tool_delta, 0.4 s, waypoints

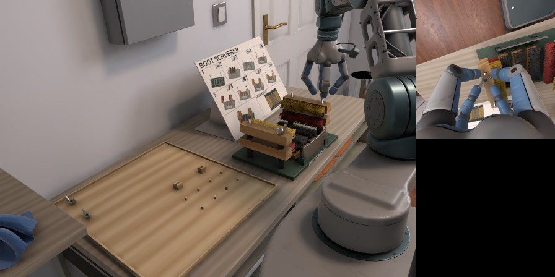R 334 410 1036, 0 100 0, -98 0 20, 34, tips 0 -26 157, 27 0 158, 0 27 158, -27 0 158. Base. Camera 584, -4 47 88, 100 8 0

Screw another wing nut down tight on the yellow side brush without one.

R500502512502499500501t500499500i491500497m500500499r510500497 B500500500
